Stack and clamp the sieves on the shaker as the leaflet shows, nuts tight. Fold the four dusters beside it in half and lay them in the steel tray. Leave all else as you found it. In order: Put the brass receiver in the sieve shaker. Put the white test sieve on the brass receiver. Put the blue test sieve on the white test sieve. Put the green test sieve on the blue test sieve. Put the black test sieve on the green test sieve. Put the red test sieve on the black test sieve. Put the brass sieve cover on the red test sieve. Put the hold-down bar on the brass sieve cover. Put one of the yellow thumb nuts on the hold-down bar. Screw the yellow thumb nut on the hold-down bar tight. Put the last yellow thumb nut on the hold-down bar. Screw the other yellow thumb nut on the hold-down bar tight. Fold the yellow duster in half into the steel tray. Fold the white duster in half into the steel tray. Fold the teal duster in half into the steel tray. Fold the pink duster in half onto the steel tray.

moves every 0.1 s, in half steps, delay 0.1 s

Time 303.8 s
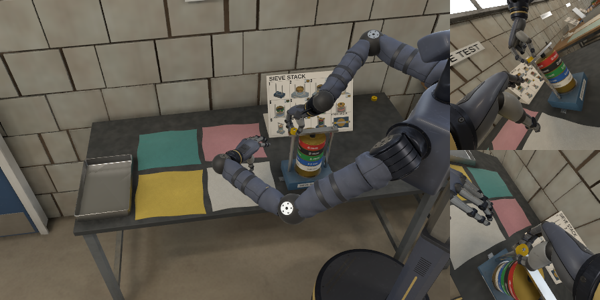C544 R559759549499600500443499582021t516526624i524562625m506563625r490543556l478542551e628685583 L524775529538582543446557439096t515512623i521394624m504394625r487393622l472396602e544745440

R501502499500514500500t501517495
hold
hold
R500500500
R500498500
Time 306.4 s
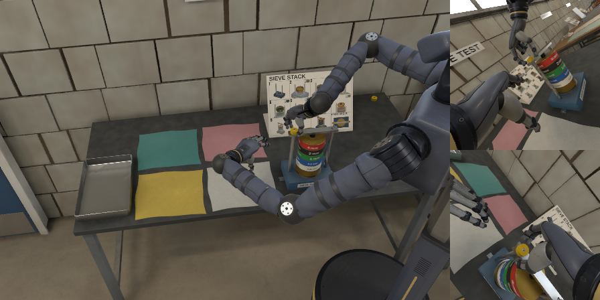C544 R559759549500600500451500587046t515517624i524580625m506577625r490540561l479539555e626686581 L524774529538582543446558439096t515512623i521394624m504394625r487393622l472396602e544745440

R501498499r500501504l500501503
R503498497i500498500
R502498496500494500500r500500502l500500502
R500498497500484500500r500500502
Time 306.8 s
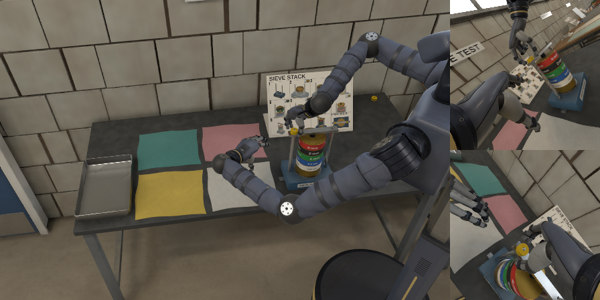C544 R559759548500600500449500586045t515517624i524577625m506577625r490541565l479540558e626686581 L524774529538582543446558439096t515512623i521394624m504394625r487393622l472396602e544745440

R500498500500470500500r500499501l500499501
R501500501500456500500
R501500501500444500500e537486532
R501500501499436501500
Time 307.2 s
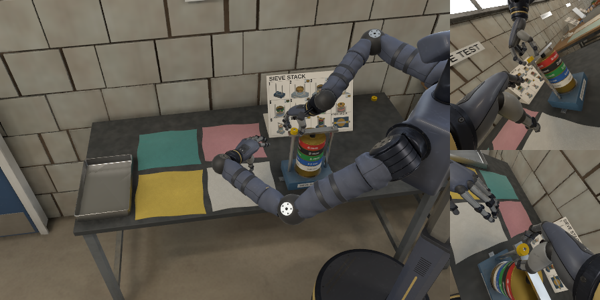C544 R559759548500600501424500566045t515517624i524577625m506577625r490540566l478539559e632684587 L524774529538582543446558439096t515512623i521394624m504394625r487393622l472396602e544745440

R501498501499432501500
R503500500500430500500e544494531
R500500500500430500500
R500500500499430501500e532488517
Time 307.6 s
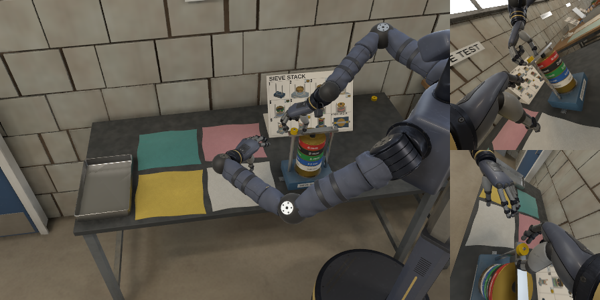C544 R559759548500600501402500518045t515517624i524577625m506577625r490540566l478539559e641683593 L524774529538582543446558439096t515512623i521394624m504394625r487393622l472396602e544744440

R500500500497432500500
R500500500497438500500e513476502
R501500501499444501500
R500500503500446500500
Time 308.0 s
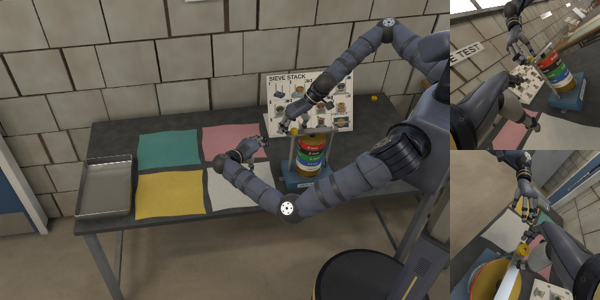C544 R559759548500600500404500470045t515517624i524577625m506577625r490540566l478539559e645678595 L524774529538582543446558439096t515512623i521394624m504394625r487393622l472396602e544745440

R499500501500448500500
R497500500500444500500e508576515
R500500500500436500500
R503500503499430501500
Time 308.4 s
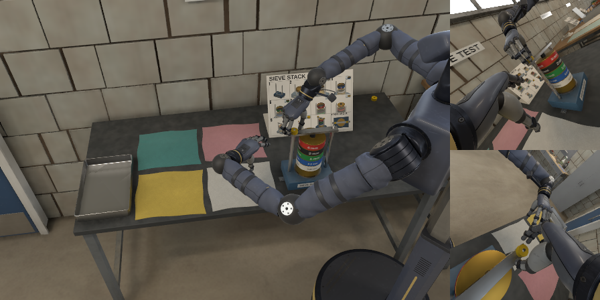C544 R559759548500600500426501433045t515517624i524577625m506577625r490540566l478539559e646691597 L524774529538582543446557439096t515512623i521394624m504394625r487393622l472396602e544745440

R500500500499428501500
R500500497500428500500
R500500497500430500500
R500500500501434501500e449510465
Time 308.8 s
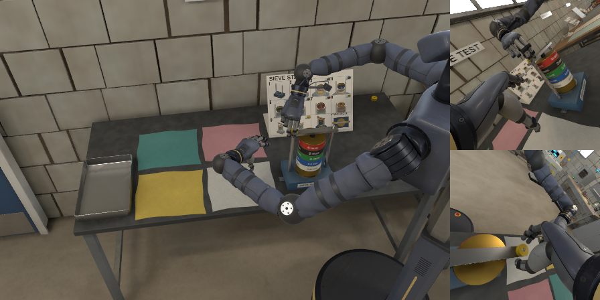C544 R559758548500600499471499404045t515517624i524577625m506577625r490540566l478539559e639702592 L524774529538582543446557439096t515512623i521394624m504394625r487393622l472396602e544745440

R500500500501442501500
R500500500500454500500
R500502500500470500500
R500500500501482499500
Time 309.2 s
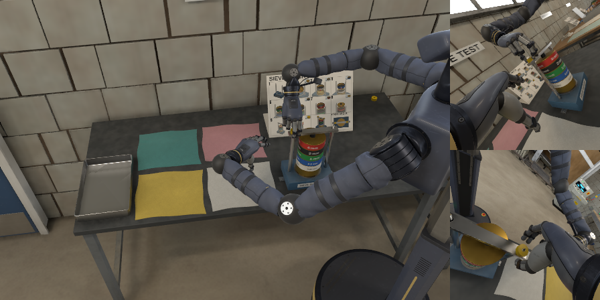C544 R559759548500600499504499400045t515517624i524577625m506577625r490540566l478539559e632702586 L524774529538582543446558439096t515512623i521394624m504394625r487393622l472396602e544745440

hold
hold
Rt500502500i500498500m500497500
Rt500505500i500495500m500495500
hold
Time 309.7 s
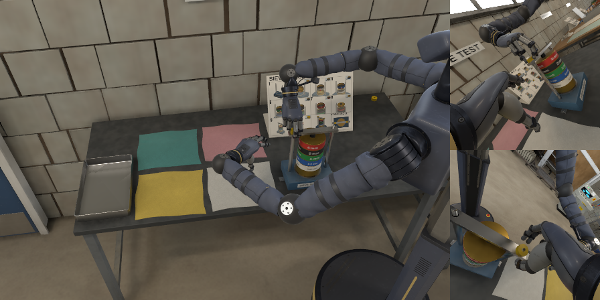C544 R559759548500600500509500400043t515517624i524576625m506576625r490540566l478539559e630702584 L524774529538582543446558439096t515512623i521394624m504394625r487393622l472396602e544745440

Rt500504500i500496500m500495500
Rt500504500i500496500m500495500
Rt500504500i500496500m500495500
Rt500504500i500496500m500495500
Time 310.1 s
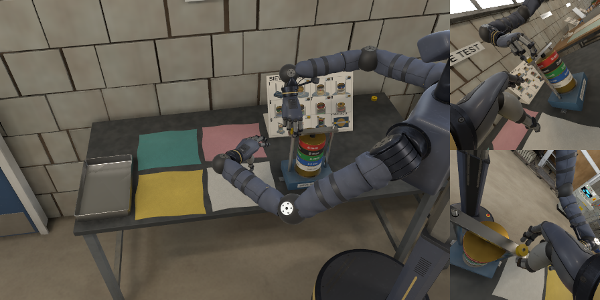C544 R559759548500600500509500400032t515523624i524570625m506569625r490540566l478539559e630702584 L524774529538582543446558439096t515512623i521394624m504394625r487393622l472396602e544745440

Rt500504500i500496500m500495500
Rt499500500i500496500m500495500
Ri500496500m500495500
Rt500499500i500496500m500499500
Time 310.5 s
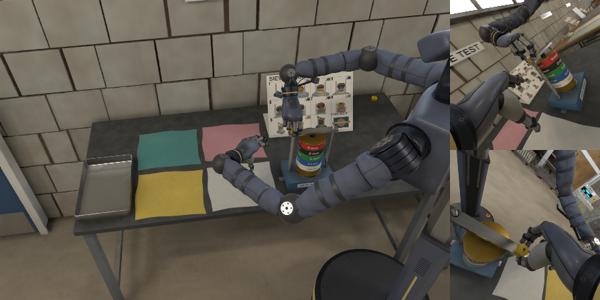C544 R559759548500600500509500400025t515525625i524566625m506564626r490540566l478539559e630702584 L524774529538582543446558439096t515512623i521394624m504394625r487393622l472396602e544745440

Ri500496500
Ri500498500
Rt500508498m500496498
Rt501514497i499495498m500493497r500500497l501501498
Rt501519495i498492497m500490496
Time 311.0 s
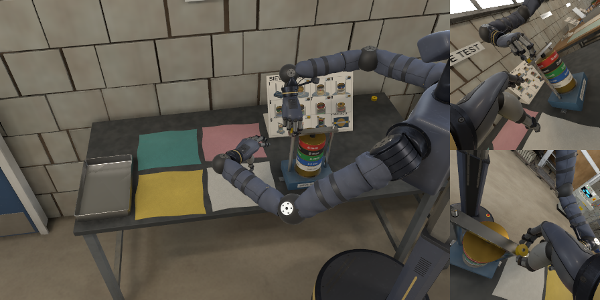C544 R559759548500600500509500400023t515525624i524563626m506563625r490540565l478539559e630702584 L524774529538582543446558439096t515512623i521394624m504394625r487393622l472396602e544745440

Rr500500497l501501497
Ri499491498r500500497
Rl500500498
Rt501512497i499494498m500493498r500500497l500500498
Rm500494498r500500497l500500498
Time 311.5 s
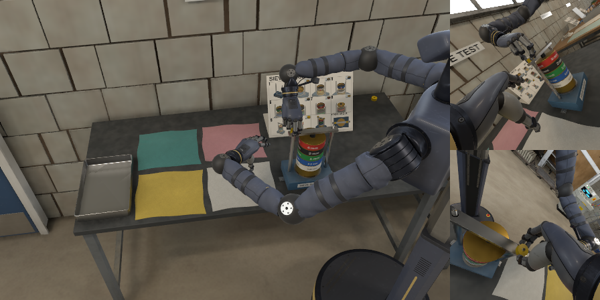C544 R559759548500600500509500400021t515526624i524563626m506562625r490540561l479540555e630702584 L524774529538582543446558439096t515512623i521394624m504394625r487393622l472396602e544745440

Rl500501498
R501500501500508500500r500501497l500501498
R501500501500516500500
R500500500501526501500
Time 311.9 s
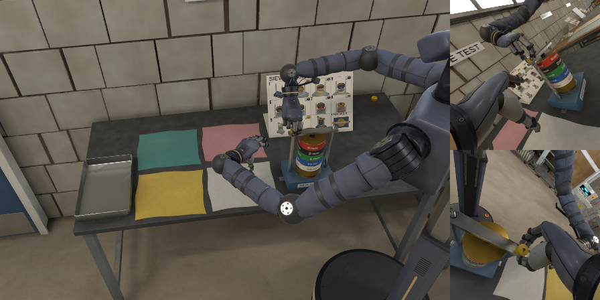C544 R559759548501600500503500400022t514526624i523563625m506562625r490541557l479541552e631703586 L524774529538582543446558439096t515512623i521394624m504394625r487393622l472396602e544745440

R500500500501536501500r499501499l500501498e528490526
R500500500499544501500
R499500501497550500500t502513497m499493497r499501499
R501500501500554500500t502512498r500502499
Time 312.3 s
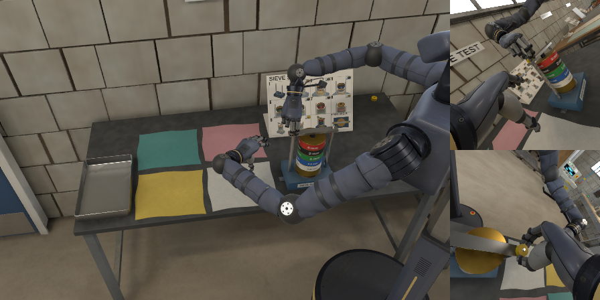C544 R559759548500600499471499404021t514526624i523563625m506562625r490542556l478542551e638701592 L524774529538582543446558439096t515512623i521394624m504394625r487393622l472396602e544745440

R501500501500554500500m500494498
R500500500500552500500t502513497e529470520
R499500501500552500500t503515496i499493498m500492497
R500502503500554500500t503516496i499492498
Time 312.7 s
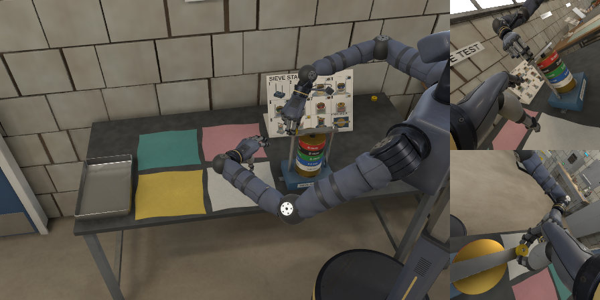C544 R559759548500600500436500423021t515526624i523563625m506562625r490543556l478542550e645695596 L524774529538582543446558439096t515512623i521394624m504394625r487393622l472396602e544745440

R501502501500554500500t502512497i500494498m499493497
R500502500500554500500t503512497i499494498
R500502500500554500500t503514497i499493498m500492497
R500502500500554500500t503515496i498492498
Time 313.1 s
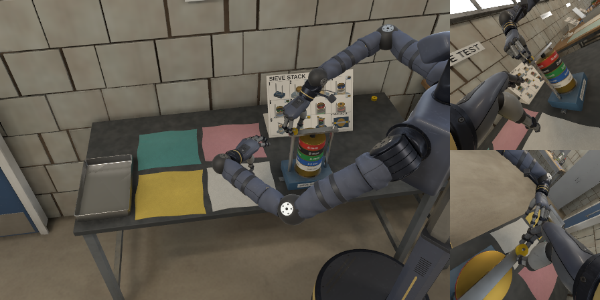C544 R559759548500600501411500455021t514526624i524563625m506562625r490543556l478542550e646684596 L524774529538582543446558439096t515512623i521394624m504394625r487393622l472396602e543745440

R501502501499554499500t504517496m500491497
R501502501499554499500
R501504501500554500500m500490496
R501504501500556500500e482508492
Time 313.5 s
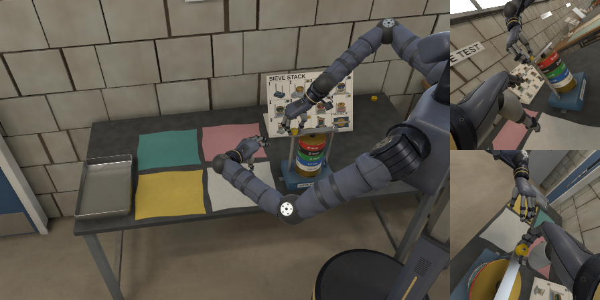C544 R559759548500600500400500494021t513527624i524563625m506562625r490543556l478542550e644680595 L524774529538582543446558439096t515512623i521394624m504394625r487393622l472396602e543745440

R501502501500556500500
R500504500500556500500t507516496
R501504501500556500500
R501504501500556500500t509517496e466506477
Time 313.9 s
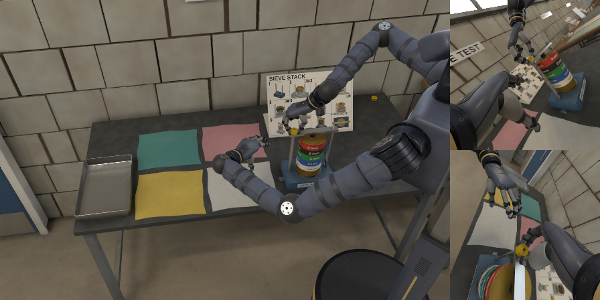C544 R559759549499600500406499534021t511527624i524562625m507563626r490543556l478542550e639683592 L524774529538582543446558439096t515512623i521394624m504394625r487393622l472396602e544745440

R500504500501554499500
R500504500501554499500t510517495
R500504500499556499500
R500504500499552499500t513517495m498489495e465506470
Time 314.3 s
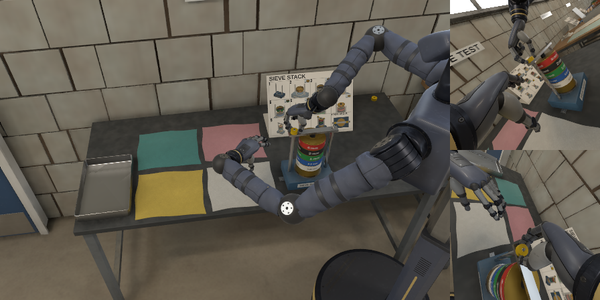C544 R559759549499600500427499568021t510526624i524562625m507563626r490543556l478542550e632684586 L524774529538582543446558439096t515512623i521394624m504394625r487393622l472396602e544745440

R501504499501546499500
R501504499501538499500
R501504499500528497500
R503502500499516499500
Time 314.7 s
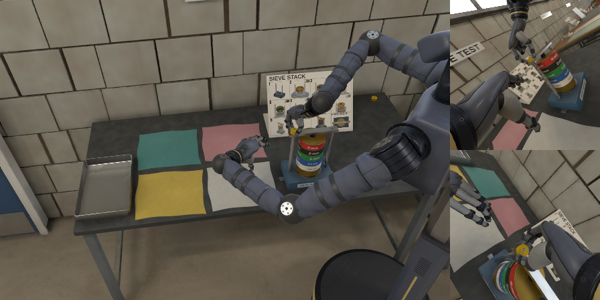C544 R559759549499600501448499585021t516526624i524561625m505563625r490543556l478542550e626685582 L524774529538582543446558439096t515512623i521394624m504394625r487393622l472396602e544745440

R504502502499508499500
Rt506518495i499495498
hold
Rt505519495i498494498
R503502500t506529490i498489496m500484493r500500501l500500501
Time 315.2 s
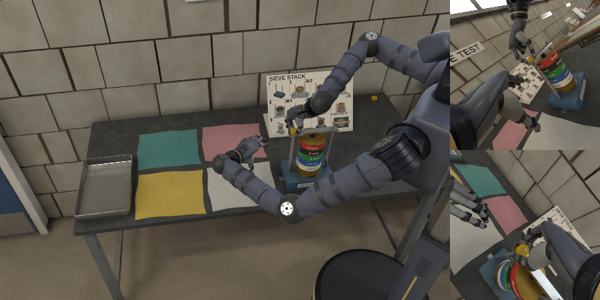C544 R559759549499600501450499587020t516527624i524561625m505563625r490543556l478542551e626685581 L524774529538582543446558439096t515512623i521394624m504394625r487393622l472396602e544745440

Rt506533487i497486495m500482491
hold
Rr500500499
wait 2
R501502501499508499500
R503500503499514499500
R503500503500516500500
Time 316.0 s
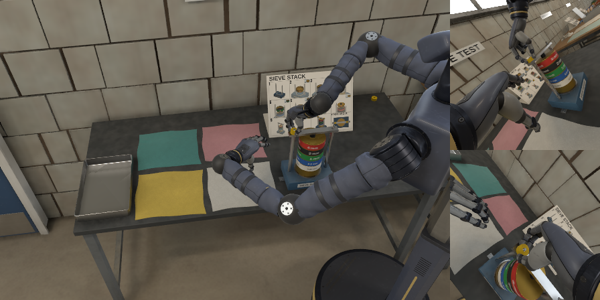C544 R559759549499600500452499588019t516528624i524561625m504563625r490543556l478542551e626686581 L524774529538582543446558439096t515512623i521394624m504394625r487393622l472396602e544745440

R504500502501518499500
R504500502499520499500
R504500502499522499500
R505500503500522500500
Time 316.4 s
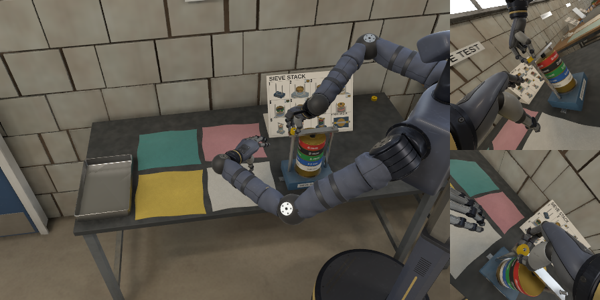C544 R559759548500600500464500593019t513528624i524561625m504563625r490543556l478542551e623687578 L524775529538582543446558439096t515512623i521394624m504394625r487393622l472396602e544745440

R505500503500520500500
hold
R505500503500506497500
hold
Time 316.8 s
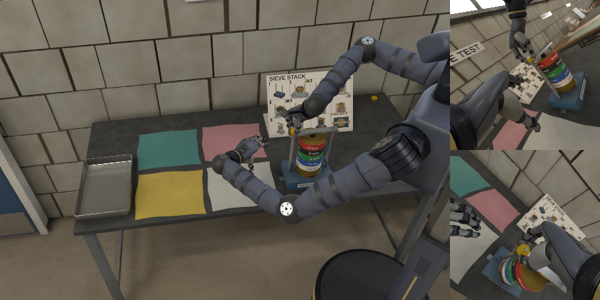C544 R558759548499600500473500596019t511528624i524560624m504564625r490543556l478542551e622688577 L524775529538582543446558439096t515512623i521394624m504394625r487393622l472396602e544745440

Rt513532487m501480490l501500499
R505500503500504500500
hold
hold
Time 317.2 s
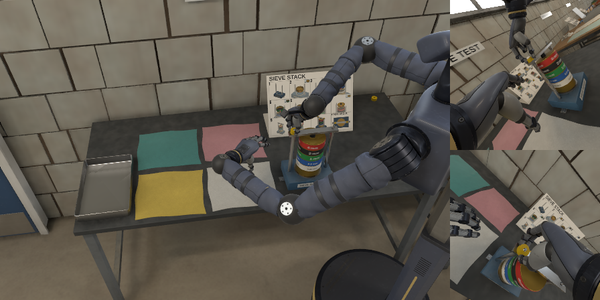C544 R559759549500600501474499597019t512528624i525560625m508564625r490543556l478542551e622688577 L524774529538582543446558439096t515512623i521394624m504394625r487393622l472396602e544745440

R504500502499508499500
R504500502500514500500
R504500502500518500500t514532487m497479490
R504500502499520499500
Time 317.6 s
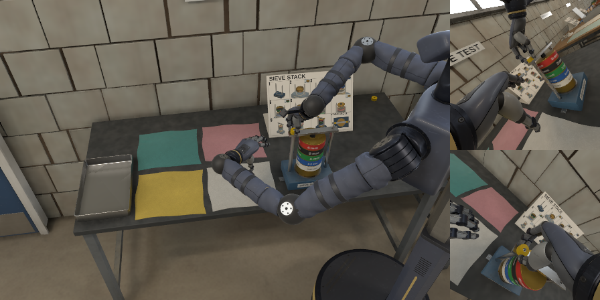C544 R559759549499600501480499598020t513528624i525561625m508564625r490543555l478542550e621689576 L524774529538582543446558439096t515512623i521394624m504394625r487393622l472396602e544745440

R503500500499520499500e493520493
R503500500500520500500
R504500502500522500500e493526493 Le500500500
R504500502500520500500
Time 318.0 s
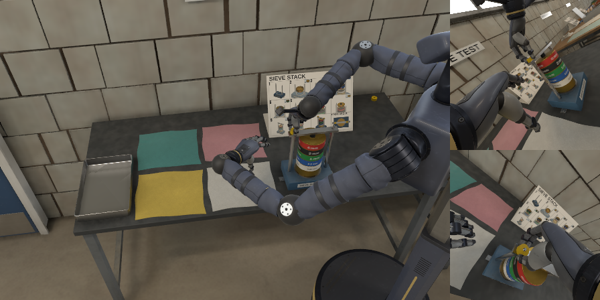C544 R559759549499600500493500600019t514528624i525561625m506563625r490543555l478542550e620693574 L524775529538582543446558439096t515512623i521394624m504394625r487393622l472396602e543745439

R504500502501514499500
hold
hold
Rt511525491i497489496m499484493
